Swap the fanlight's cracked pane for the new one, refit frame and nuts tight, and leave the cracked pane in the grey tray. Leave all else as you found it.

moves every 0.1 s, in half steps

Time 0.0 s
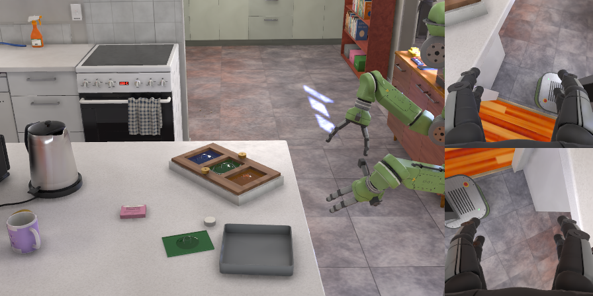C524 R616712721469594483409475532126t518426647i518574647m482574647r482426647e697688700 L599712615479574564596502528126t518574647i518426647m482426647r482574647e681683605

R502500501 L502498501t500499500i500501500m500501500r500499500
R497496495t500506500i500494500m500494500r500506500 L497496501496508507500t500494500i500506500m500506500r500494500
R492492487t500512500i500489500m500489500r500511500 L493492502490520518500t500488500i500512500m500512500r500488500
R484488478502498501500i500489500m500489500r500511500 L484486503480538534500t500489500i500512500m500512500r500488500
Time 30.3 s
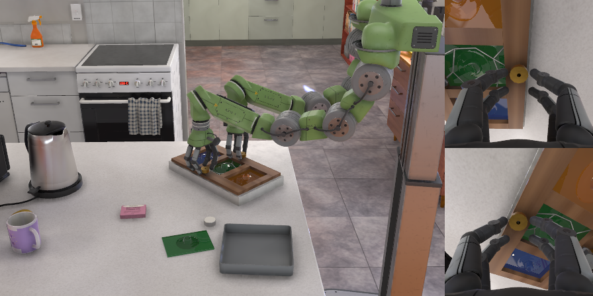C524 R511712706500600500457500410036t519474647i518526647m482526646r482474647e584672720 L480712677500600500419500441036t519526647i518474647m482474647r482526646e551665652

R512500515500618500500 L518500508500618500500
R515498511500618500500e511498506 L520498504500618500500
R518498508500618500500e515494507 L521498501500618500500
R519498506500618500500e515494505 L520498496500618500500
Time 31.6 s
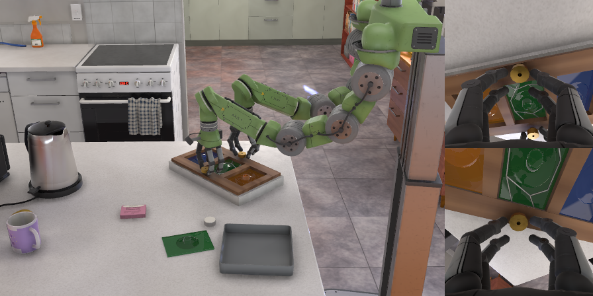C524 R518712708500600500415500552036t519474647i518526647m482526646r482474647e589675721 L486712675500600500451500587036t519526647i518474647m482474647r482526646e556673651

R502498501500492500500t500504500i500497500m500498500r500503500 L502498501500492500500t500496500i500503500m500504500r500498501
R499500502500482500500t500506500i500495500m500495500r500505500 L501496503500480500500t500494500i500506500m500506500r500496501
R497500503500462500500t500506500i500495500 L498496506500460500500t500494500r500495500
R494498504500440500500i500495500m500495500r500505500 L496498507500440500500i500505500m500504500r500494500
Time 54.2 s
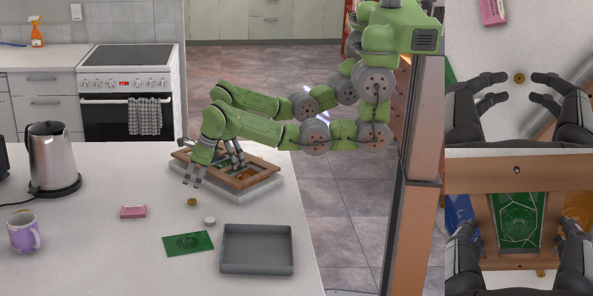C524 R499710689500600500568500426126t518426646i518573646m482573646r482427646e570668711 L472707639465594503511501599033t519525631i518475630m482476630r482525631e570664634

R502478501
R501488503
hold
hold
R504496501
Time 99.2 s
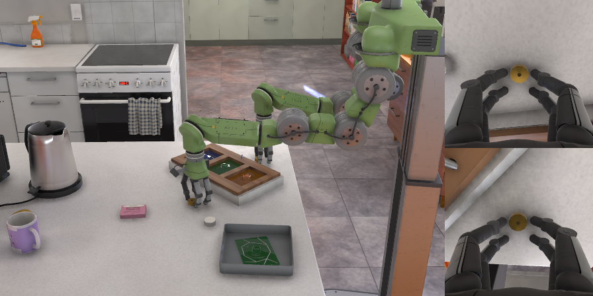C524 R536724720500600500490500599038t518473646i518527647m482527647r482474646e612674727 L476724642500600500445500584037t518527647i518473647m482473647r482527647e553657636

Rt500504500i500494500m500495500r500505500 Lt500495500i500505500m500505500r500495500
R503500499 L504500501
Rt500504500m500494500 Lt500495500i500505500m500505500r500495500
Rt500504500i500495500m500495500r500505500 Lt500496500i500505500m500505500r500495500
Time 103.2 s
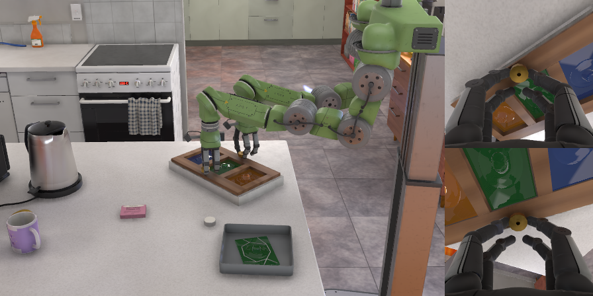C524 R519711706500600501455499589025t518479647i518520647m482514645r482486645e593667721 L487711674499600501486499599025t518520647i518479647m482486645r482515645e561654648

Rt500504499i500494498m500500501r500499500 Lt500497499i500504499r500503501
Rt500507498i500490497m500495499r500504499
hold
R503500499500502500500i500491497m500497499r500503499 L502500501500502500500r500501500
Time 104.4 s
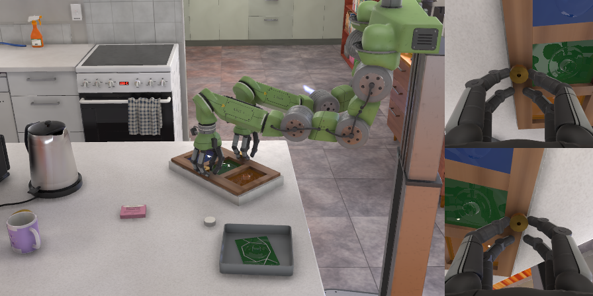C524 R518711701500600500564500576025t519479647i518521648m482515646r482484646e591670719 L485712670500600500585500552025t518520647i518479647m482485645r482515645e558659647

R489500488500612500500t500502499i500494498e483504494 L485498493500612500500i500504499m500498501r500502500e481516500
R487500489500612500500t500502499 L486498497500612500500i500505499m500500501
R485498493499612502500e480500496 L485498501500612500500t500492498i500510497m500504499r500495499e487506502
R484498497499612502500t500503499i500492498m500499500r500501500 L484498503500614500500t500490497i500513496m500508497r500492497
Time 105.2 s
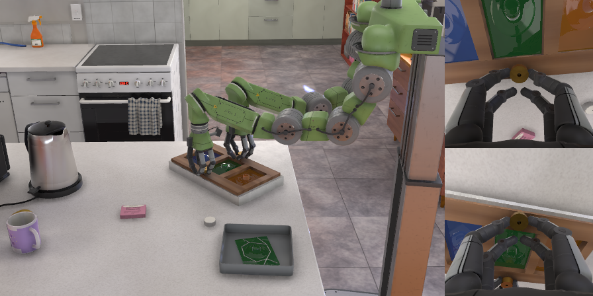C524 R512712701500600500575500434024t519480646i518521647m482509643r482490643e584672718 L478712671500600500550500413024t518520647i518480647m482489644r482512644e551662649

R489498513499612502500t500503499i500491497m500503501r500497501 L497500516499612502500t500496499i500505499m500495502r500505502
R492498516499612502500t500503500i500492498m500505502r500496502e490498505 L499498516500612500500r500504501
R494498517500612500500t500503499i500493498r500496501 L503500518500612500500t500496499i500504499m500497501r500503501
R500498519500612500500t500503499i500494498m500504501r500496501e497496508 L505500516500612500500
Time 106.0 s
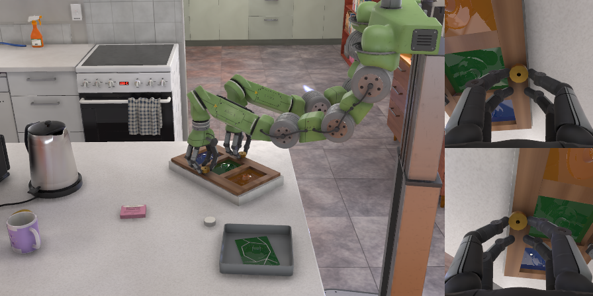C524 R512711707500600500432500426025t519479647i518520647m482514645r482485646e584671720 L480712677500600501412501452025t518520647i518479647m482483646r482518646e551667652

R516500510500614500500t500511497i501486495m500491497r500509497e511500506 L520500504499612502500t500496499i500506498m500501500r500499500
R516498508500612500500t500508497i501488496m500495498r500505498e513494504 L520500503499612502500t500494498i500508497m500503499r500497499
R520498504500612500500t500507498i501492498m500501501r500499501e516492503 L520500498500612500500t500493498i500510497m500505499r500495499
R519498500500612500500t500506499i501494499m500505502r500496502 L518500496500612500500t500494498i500509497m500504499r500496499
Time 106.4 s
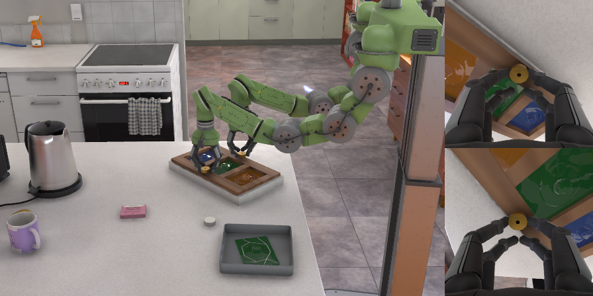C524 R515712709500600500400500498024t519479647i518519647m482509644r482491644e587671721 L484712678500600500404500529024t519520647i518479647m482486645r482515645e553671652

R518498496500612500500t500505499i501495499m500506502r500495502 L518498491500612500500i500507498m500501500r500499500
R517500493500604500500t500504498i501495498r500495501 L516498491500604500500t500496498i500506498m500499500r500501500
R510500495500568500500t500504499i501496499m500503501r500496501 L509498492500568500500t500496499i500505499m500497501r500502501
R505500497500528500500i501496499m500503501 L506498496500528500500r500503501
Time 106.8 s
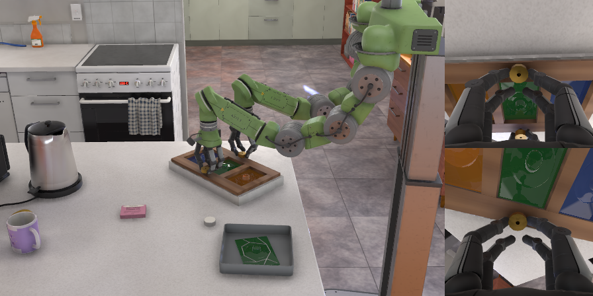C524 R517712708500600500416500554025t518478647i518519647m482514645r482485645e589675721 L486712676500600500438500578025t519520647i518479647m482486645r482515645e555674651

R501498498t500505499i501495499m500501500r500499500 L503498499i500507498m500499500r500501500
Ri501494498m500499499r500501499
Rt500504499i501496499m500499500r500501500 Lt500497499i500505499
R502500501500492500500t500501499i500499499 L500496500500492500500t500499499i500502499
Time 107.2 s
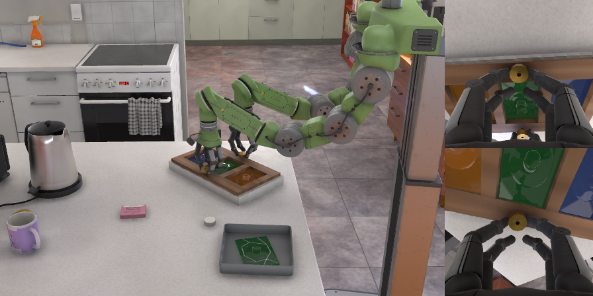C524 R517711708500600500416500554025t518478647i518519647m482514645r482486645e589675721 L486712676500600500438500578025t519520647i518479647m482485645r482516645e555674651

R502500501500482500500t500499500i500501500m500501501r500499501 L500494500500482500500t500501500i500499500m500499500r500501500
R499500502500460500500t500498500i500502500m500502500r500498500 L497496503500462500500t500502500i500499500m500498501r500502501
R494500504502440501500t500498500i500502500m500503500r500497500 L496498505500440500500t500502500i500498500m500497501r500503501
R491498503500414500500t500497500i500502500m500504500r500496500e494476500 L494498506500414500500t500503500i500497500m500496500r500504500e494492504
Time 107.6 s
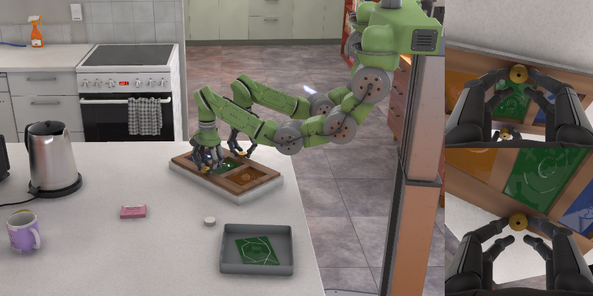C524 R516712708500600500403500525030t518476647i518522647m482516646r482484646e589674721 L485712677500600500416500554029t519523647i518477647m482483646r482517646e554673652

R487498502500394500500t500495500i500506500m500508501r500492501 L489496507500396500500t500505500i500495500m500492500r500507500
R486498497500384500500t500498500m500509501r500492501 L486496504500388500500t500503500i500497500m500492501r500507501
R485498495500382500500i500503500 L485498499500386500500r500506501
R486498491500382500500i500501499r500496500 L485498495500386500500
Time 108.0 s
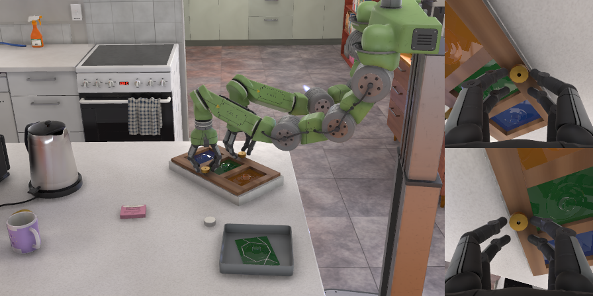C524 R513712708501600500416501446037t518473647i518527647m482524646r482476647e587669721 L481711678500600500402500478036t519526647i518474647m482476647r482524647e552669652

R489498488500382500500m500502500 L485498493500384500500m500498500
R492498485499384502500 L489498490500384500500r500501500
R495498484499384502500m500501500e496474494 L491498489500386500500e494490498
R499498483500382500500 L494498485500386500500
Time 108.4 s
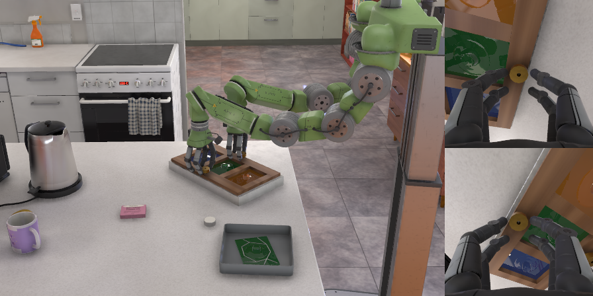C524 R511712705500600500483500401037t518473647i518527646m482526646r482474646e586664720 L478711676500600500449501414036t519526647i518474647m482474647r482526647e550665652

R504498482500382500500 L497498484500386500500
R508500484500382500500 L500500481500386500500
R510500484500382500500 L502498482500386500500
R513498485500382500500 L508498484500384500500
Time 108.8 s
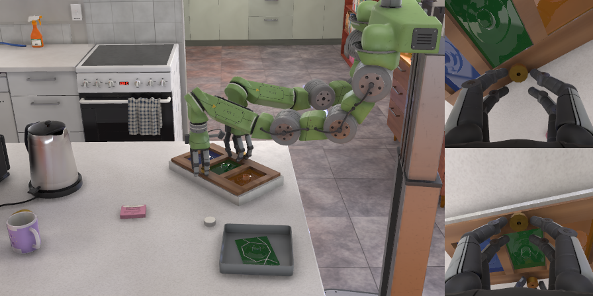C524 R512712701500600500563500422037t518473647i518527646m482526647r482474646e586660719 L478711672500600501528500404036t519526647i518474647m482474647r482526647e550663650

R515498488500382500500 L511498485500384500500
R518498491500384500500 L515498488500386500500
R519498494500384500500e511502499 L515498488498386499500
R522498499500382500500 L518498491500386500500
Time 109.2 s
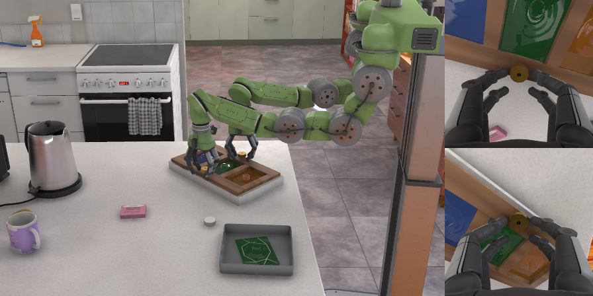C524 R515712700500600500599500483037t518473647i518527646m482526647r482474646e589658719 L480711670500600500584500446036t519526647i518474647m482474647r482526647e553660648

R520500503500382500500e511518504 L519498494500386500500
R519500506500382500500 L520498498500386500500
R518500508500382500500e509522505 L520498503500386500500e513476498
R515496513500382500500e506516506 L519498506500386500500e513480500
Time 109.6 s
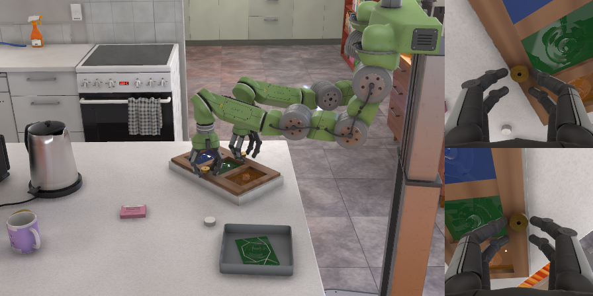C524 R518712700500600500578500562037t518473647i518527646m482526647r482474646e592661720 L483711669500600500597500524036t519526647i518474647m482474647r482526647e557658647

R514500515501382498500 L518500508500386500500
R509498518500382500500e504502506 L515498511500386500500
R507500517500382500500e500510506 L515498513501384498500
R503498518500384500500e499512504 L509498516500384500500e500488506
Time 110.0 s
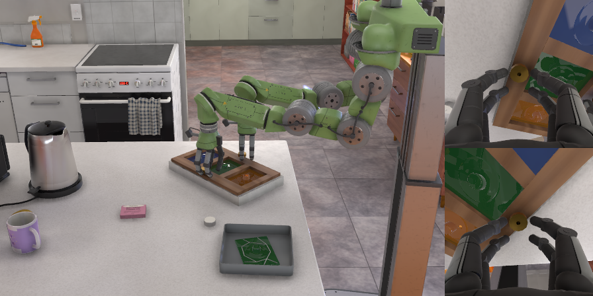C524 R520712704500600500496500600037t518473647i518527646m482526647r482474646e594663721 L486711672500600501540499592036t519526647i518474647m482474647r482526647e560654647

R499498516500390500500 L505498516500392500500e497502508
R499500510500428500500 L505500510500432500500e496510505
R501498504500470500500 L503496503500474500500
hold
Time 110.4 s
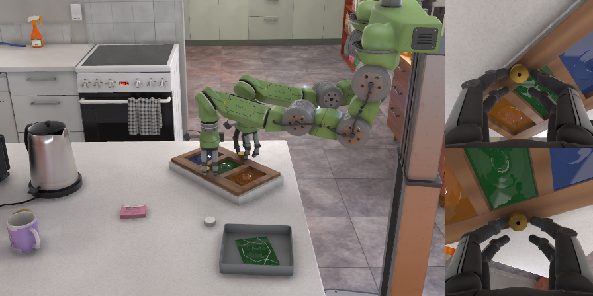C524 R519712706500600500454500589037t518473647i518527646m482526647r482474646e594662722 L487711673500600500500500600036t519526647i518474647m482474647r482526647e560655648

L502498501500500500500
hold
R502500501500502500500t500504499i500498500m500497500r500502500 Lt500496500i500504500m500503500r500497500
R503500499500508500500t500506499i500495500m500495500r500505500 L503500499500508500500t500494500i500506500m500505500r500495500
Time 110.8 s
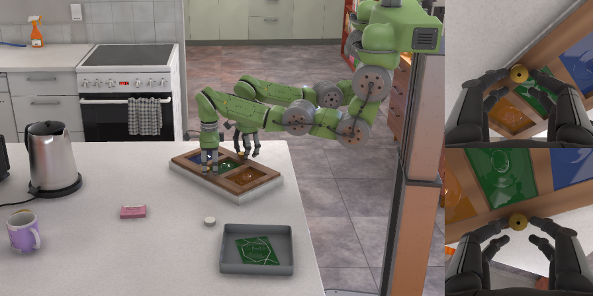C524 R519712706500600500455500590034t518475647i518526646m482525646r482475646e594662722 L487711673500600500500500600033t519524647i518475647m482475647r482525647e560654649

R503498497500520500500t500506500 L503500497500518500500t500494500i500506500m500505500
R504498493500538500500t500505500i500495500m500495500r500504500 L503500492500538500500t500496500i500505500m500505500r500495500
R505498491500560500500t501500500i500499500m500499500r500501500 L501498490500560500500t500493497i500511496m500509497r500491497
R504500489500586500500t500505498i500492498m500492498r500508498 L498498487500586500500t500485494i500522491m500520492r500480492
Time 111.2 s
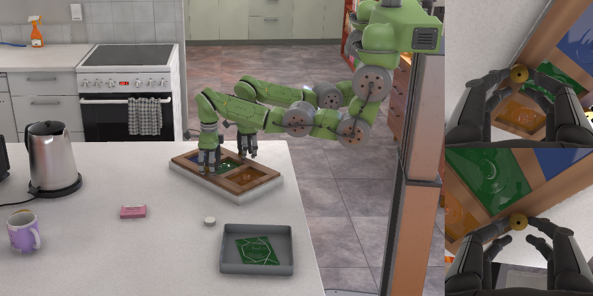C524 R520712705500600500487500599027t519478647i518522646m482520646r482479646e594663721 L487712672500600500532500595025t519520647i518479647m482483645r482517645e560656648

R501500484500606500500t500514494i500481492m500481492r500519492 L494498485500606500500t500480491i500528487m500524489r500476489
R497498482500616500500t500523490i500470486m500471486r500529486e491510495 L490498486500616500500t500483493i500524489m500516493r500484493e487522496
R495498484500618500500i500471486r500524488 L489498488502618501500t500484494i500522491m500506498r500494498
R492496487502618501500t500523490i500469485m500484492r500516492 L486496491502618501500t500488496i500517494m500501501r500499501
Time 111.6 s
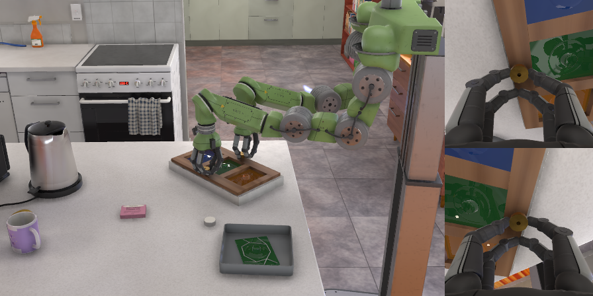C524 R519712701500600500563500578023t518480646i518519645m482505641r482495640e592666720 L484712669501600501591499541023t519519646i518480646m482494641r482506641e558660647

R489498490502618501500t500522491i500471487m500486494r500514494 L485496495499618502500t499490497i500514496m500498502r500502502
R485498493500618500500t500520492i500473489m500488495r500512495 L485498499499618502500t499492498i500510497m500495502r500505502
R485496495499618502500t500518493i500476490m500490496r500509496 L486498504500618500500t499493498i500508498m500494502r500506502
R485498499500618500500t500515495i500479492m500494497r500506498 L485498506500618500500t500495498i500507498m500493502r500507502
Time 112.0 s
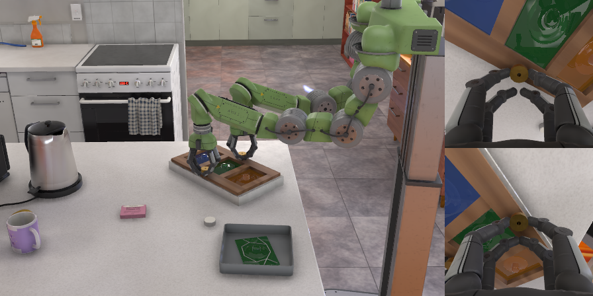C524 R515712699500600500600500505023t518481646i518520646m482506642r482494641e588670718 L480712669501600500592500460024t518520647i518480647m482489644r482511644e554661648

R486498504500618500500t500512496i500483494m500497499r500502499 L487498508500618500500t500495499i500506498m500494502r500506502
R485498506500618500500t500510497i500486495m500501500r500499500 L490498511500618500500t500496499i500505499m500495502r500505502
R487498508502618501500t500507498i500490497m500503502r500496502e485500501 L493498515500618500500t500495499i500506499m500498501r500502501
R489498513502616501500t500506498i500492498m500506502r500495502 L496498518501616503500i500507498
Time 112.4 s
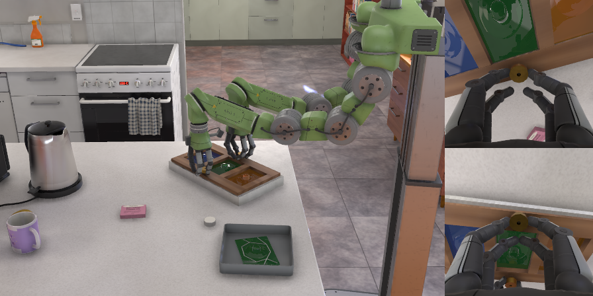C524 R512712701500600500571500429024t518480647i518520646m482508643r482492643e584672718 L478712672501600500532500405025t519520647i518479647m482484646r482516646e551662649

R492498516500616500500t500505499i500494499m500506503r500494503e490496505 L500498519501618503500t500496499i500507498
R496498518500618500500t500504499i500495499m500506502r500494502 L504498518500618500500i500506498m500499500r500501500
R498498518500618500500t500503499m500505501e497496508 L507498517500618500500i500505499m500498500r500502500
R503500518500618500500i499496499r500496501 L511498516500618500500t500497499
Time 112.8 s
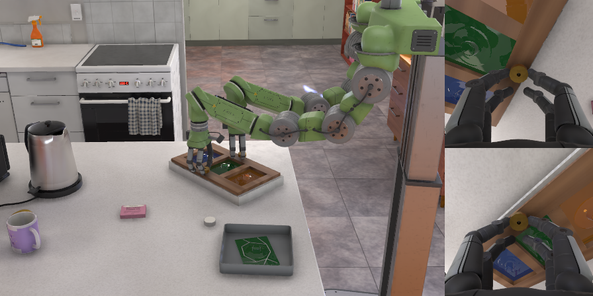C524 R511712704500600500495500400025t518480647i518521647m482514645r482486645e583672719 L478712676500600500451500413025t519520647i518479647m482483646r482517646e550665651

R507500517500618500500i499496499m500503501e504498508 L515498513500618500500i500505499
R511498516502618501500t501506498i499491497m500497499r500502499e508496507 L518498510500618500500
R514498515502618501500t501509497i499486495m500492497r500508497e511494506 L518498508500618500500t500494498i500509497m500504499r500496499
R515500511500618500500t500513495i499480492m500486494r500514494e511500506 L520500504500618500500t500492497i500512496m500506498r500494498e501510503
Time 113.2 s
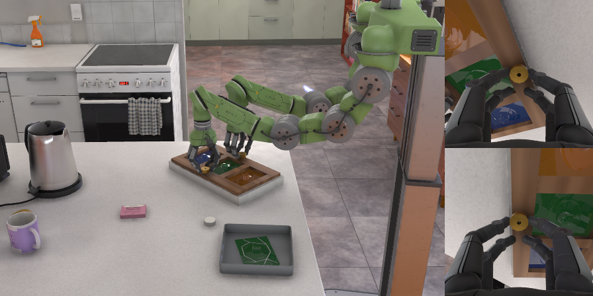C524 R512712708500600500422500437024t519480646i518521646m482511644r482488644e585672721 L481712678500600500402500479025t519520647i518479647m482484645r482516645e551669652

R518498508500618500500t500512496i499481493m500489496r500511496e513500506 L521498501500616500500t500491497i500513496m500507498r500493498
R520498504500618500500i499483494m500495498r500506498 L520498496502616501500t500492498i500512496m500504499r500496499
R520498503500618500500t500510497i499487496m500500501r500500501e514500503 L520498492502618501500t500493498i500510497m500501500r500500501
R520498498500618500500t500507498i499490497m500503502r500497502e515500501 L518498489500618500500t500495498i500508497m500497501r500503501
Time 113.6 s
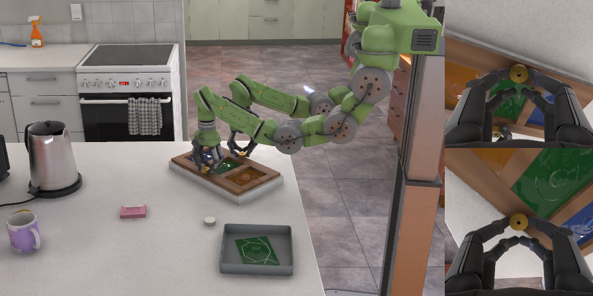C524 R516712709500600500401500515024t518480647i518520646m482507642r482493643e588673722 L485712677500600501418500558024t519520647i518479647m482488644r482512644e554672652

R518498496500610500500t500506498i499492498m500505502r500495502 L515498488500610500500i500507498m500496501r500504501
R512498496500572500500t500505499i499494499m500506502r500494502 L509498491500572500500t500496499i500505499m500495502r500504501
R505500497500528500500t500504499i499495499m500506502r500494502 L505498497500528500500i500504499r500504501
Rt500503499i499495499m500505502r500495502 Lt500493498i500508497m500501499r500499499
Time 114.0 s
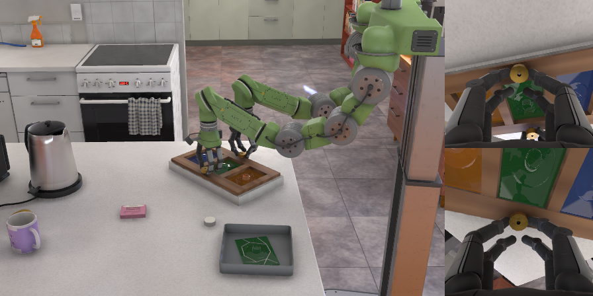C524 R518712708500600500416500555025t518479647i518521647m482513645r482487645e590674722 L486712676500600500450500586025t519521647i518479647m482484646r482516645e555675651

R502500501500500500500i499496499m500504501r500496501 Lm500502499r500498499
Rt500503499i499497499m500502500r500498500 Lt500496499i500506499m500501500r500499500
R502500501500492500500t500501500i500499500m500499500r500501500 L502498501500492500500t500499500i500502500m500499501r500501501
R499498502500482500500t500499500i500501500r500502499 L501496503500482500500t500501500i500499500m500498501r500502501
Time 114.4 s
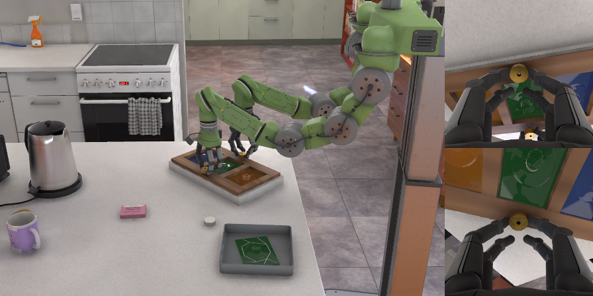C524 R518712708500600500414500552026t518479647i518521647m482515645r482485646e590674722 L486712676500600500446500584026t519521647i518479647m482485645r482515645e555674651

R497498503500462500500i500501500m500499500r500501500 L499498504500462500500t500502500i500499500m500497501r500503501
R492498504500440500500t500498500i500502500m500501500r500499500 L496498507500440500500t500502500i500498500m500496500r500503500
R489500503500414500500t500498500i500503500m500503500r500497500 L491498508500414500500t500503500i500497500m500496500r500504500
R487500502500394500500t500495500i500506500m500508500r500492500 L489496509500394500500t500505500i500495500m500493500r500507500e489484507
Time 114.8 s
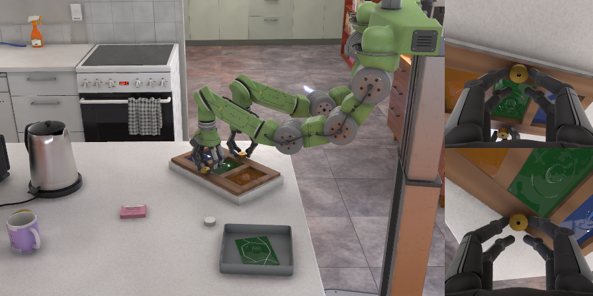C524 R516712708501600500401501515030t518477647i518523647m482515645r482485645e588672722 L485712677501600500418500558030t519523647i518477647m482481646r482518646e554672652

R485498499499384502500t500496500i500503500m500509501r500491501 L487498506500386500500t500504500m500493501r500507501e487486506
R485496495499382502500t500498500m500508501r500492501 L486498504500384500500t500502500i500498500
R486498491499382502500m500505501r500495501 L486498497500382500500t500500499i500500499
R489500488500384500500m500503501 L485498495500382500500r500502500
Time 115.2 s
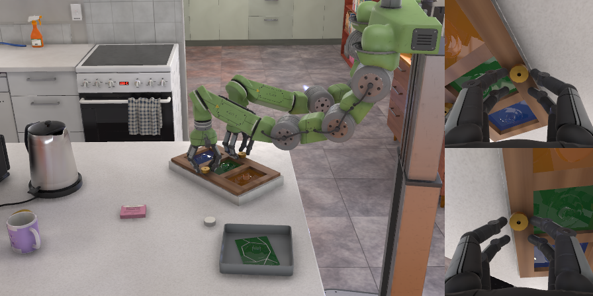C524 R512712707500600500429500429037t518473647i518526647m482524646r482475646e587667721 L481712678501600501405501469036t519526647i518474647m482475647r482525646e552669652

R492498485500384500500t500501499m500502500 L486498491499382502500m500499500
R495498484500382500500r500499500e494472494 L489496488499384502500e496490499
R499498483499382502500 L492498485500384500500
R504498482499382502500 L495496484500384500500
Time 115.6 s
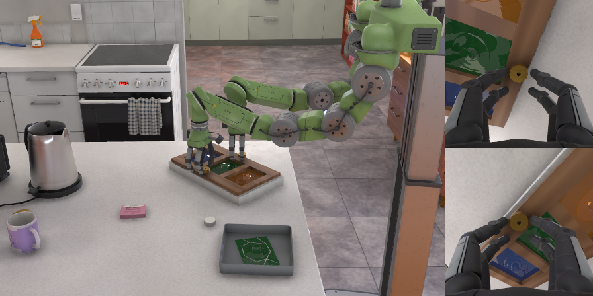C524 R511712704500600500505500400036t518474646i518526647m482526646r482474646e586662720 L478712675500600500459500409036t519526646i518474646m482474647r482526646e550666651

R508498484500382500500 L499500483500382500500
R510498484500384500500 L501498484500382500500
R511498485500384500500 L506498483500382500500
R515500488500382500500 L510498484500384500500
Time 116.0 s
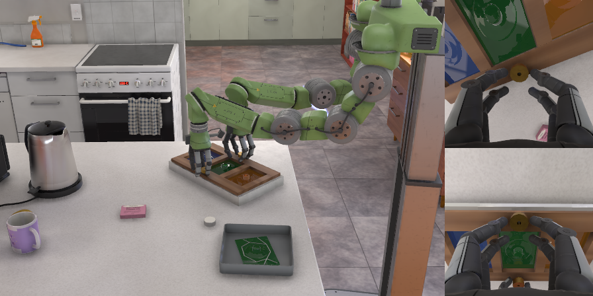C524 R512712701500600500577500436036t518474646i518526647m482526646r482474646e587659719 L478712672500600500540500408036t519526646i518474646m482474647r482526646e551662650

R518498491500382500500e511498499 L513500485500384500500e504494495
R521498494500382500500 L515498488500384500500
R522498499500382500500e512514502 L518496491500384500500
R520498503500382500500e512516502 L520498492500382500500e508494496
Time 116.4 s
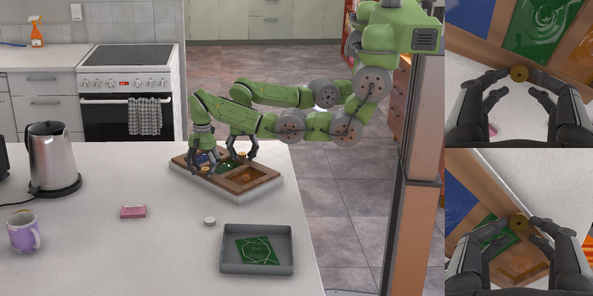C524 R516712700500600500599500515036t518474646i518526647m482526646r482474646e590659719 L481711669500600500595500468036t519526646i518474646m482474647r482526646e554661648

R519500506500384500500 L520498496500382500500
R516498508500382500500e511514506 L519498500500382500500e516480497
R515500511500382500500e509516505 L520500504500382500500e509484499
R514500515500382500500 L518498508500384500500
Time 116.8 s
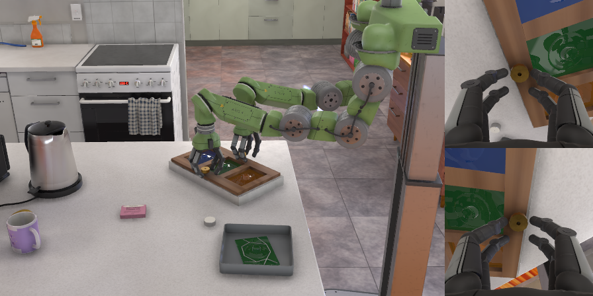C524 R519712702500600500555500583036t518474646i518526647m482526646r482474646e593662720 L484712669500600500587500549036t519526646i518474646m482474647r482526646e557659647

R509498518500382500500e504506508 L517498512500384500500
R506500519500382500500 L514498515500382500500
R503498518500382500500e496508505 L511500516500382500500
R501498517501390498500e492504504 L508498515500390500500
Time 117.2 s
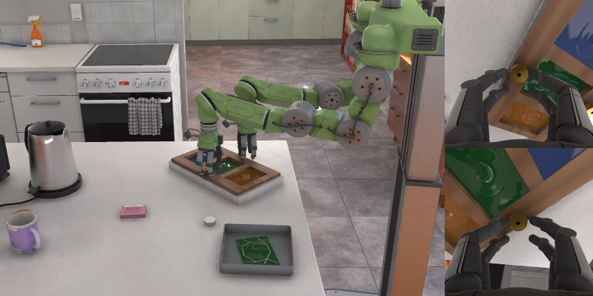C524 R520712705500600500476500597036t518474646i518526647m482526646r482474646e594662721 L486712672500600500523500597036t519526646i518474646m482474647r482526646e560656648

R501500511501428498500e495502503 L505498510500430500500e499494504
Re497498501 L503498505500472500500e497502503
hold
L503498499500500500500
Rt500502500i500497499m500498500r500502500 Lt500498500i500503500m500503500r500498500
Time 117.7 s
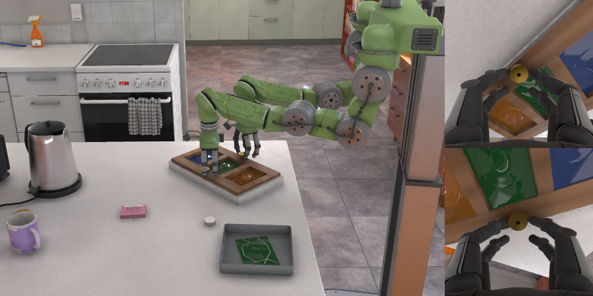C524 R519712706500600500455500589036t518474646i518526647m482526646r482474646e594662722 L487712673500600500502500600036t519526646i518474646m482474647r482526646e560655649

R503498499499508502500t500504500i500494499m500495500r500505500 L503498499500508500500t500496500i500505500m500505500r500496500
R503498497499518502500i500495500 L503500497500518500500t500496500m500505500
R504500493500538500500t500504500i500496500m500496500r500505500 L502500494500538500500t500496500i500505500m500505500r500496500
R505500491500560500500t500502499m500497499r500503499 L501500490500560500500t499500500i500501500m500501500r500499500
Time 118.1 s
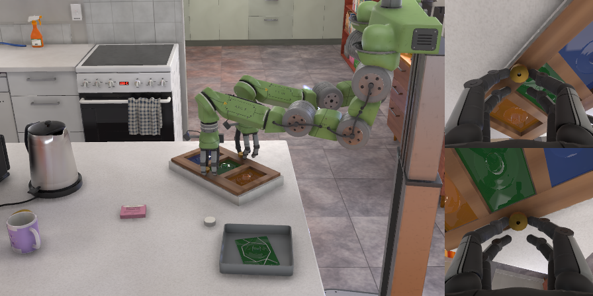C524 R520712706500600500468500595027t518478646i518521646m482521646r482479646e594663721 L487712673500600500515500599028t519522646i518478647m482479647r482522646e560655648

R503498486500586500500t500509497i500487496m500487496r500513496 L498498487500586500500t500494498i500510497m500510497r500490497
R501498484500606500500t500517494i500476490m500476490r500523490 L494498485500606500500t500485495i500522491m500521491r500479492
R497498482500614500500t500522491i500469485m500472486r500528486 L490498486502616501500t500477490i500533484m500531484r500469485
R494498485500618500500m500480490r500520490 L487498489502618501500m500523488r500477489
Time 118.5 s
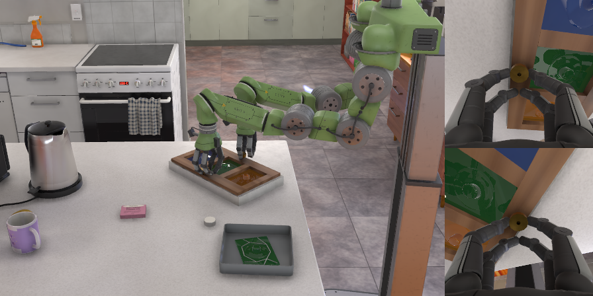C524 R520712702500600500536500593023t518480646i518520646m482506641r482494641e593667720 L485712670501600500575499566024t519520646i518480646m482495640r482506641e559658647

R490498486500618500500t500522491i500469485m500485493r500515493 L485498493499618502500t500478491i500532485m500516493r500484493
R487498489502618501500t500520492i500472488m500488495r500512495 L484496497499618502500t500480492i500529487m500513494r500487494
R485498493501618503500t500518493i500474489m500490496r500510496 L485496501500618500500t500481493i500528488m500511495r500489495
R485498495499618502500t500515495i500478492m500494498r500507498 L486498504500618500500t500483494i500525490m500509496r500491496
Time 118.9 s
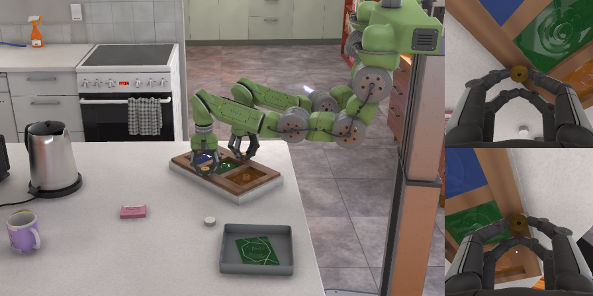C524 R517712700500600500593500536023t518481646i518520646m482506641r482494641e589671718 L482712669500600500599500489023t518520646i518480646m482495641r482506641e555660648

R485498499500618500500t500511496i500481493m500497499r500503499e480504497 L487498508502618501500t500486495i500521492m500505498r500494498
R486498504500616500500t500509497i500485495m500500501r500500501 L488498511500618500500t500489497i500518494m500502500r500498500
R485498506500616500500t500507498i500488496m500503501r500497501 L491498514500618500500t500491498i500514496m500499501r500501501
R486498510499618502500t501505499i500491498m500505502r500495502e485498501 L495498515500618500500t500493498i500511497m500496502r500504501
